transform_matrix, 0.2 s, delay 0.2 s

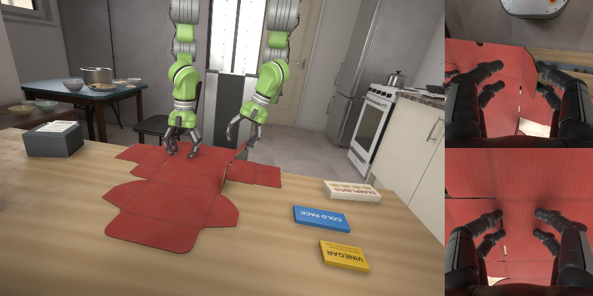R 437 -70 768, 1 0 -100, -1 100 0, 46, tips 18 -31 146, 18 31 146, -18 31 147, -18 -31 147. L 360 116 810, 1 -32 -95, -1 95 -32, 46, tips 18 31 147, 18 -31 147, -18 -31 147, -18 31 147. Base. Camera 1121 180 1103, -91 -15 -40, -20 98 9
right matrix: -1.000 -0.007 0.009 0.437 -0.007 1.000 0.001 -0.070 -0.009 0.001 -1.000 0.768; gripper: 0.046; thumb: 0.018 -0.031 0.146; index: 0.018 0.031 0.146; middle: -0.018 0.031 0.147; ring: -0.018 -0.031 0.147
left matrix: -1.000 -0.011 0.006 0.360 -0.012 0.947 -0.322 0.116 -0.002 -0.322 -0.947 0.810; gripper: 0.046; thumb: 0.018 0.031 0.147; index: 0.018 -0.031 0.147; middle: -0.018 -0.031 0.147; ring: -0.018 0.031 0.147
base: 0.000 0.000 0.000

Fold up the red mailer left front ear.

right matrix: -1.000 -0.008 0.001 0.436 -0.008 1.000 -0.002 -0.070 -0.001 -0.002 -1.000 0.762; gripper: 0.050; index: 0.018 0.034 0.148
left matrix: -1.000 -0.004 0.002 0.361 -0.004 0.979 -0.203 0.067 -0.001 -0.203 -0.979 0.816; index: 0.018 -0.032 0.147; middle: -0.018 -0.032 0.147
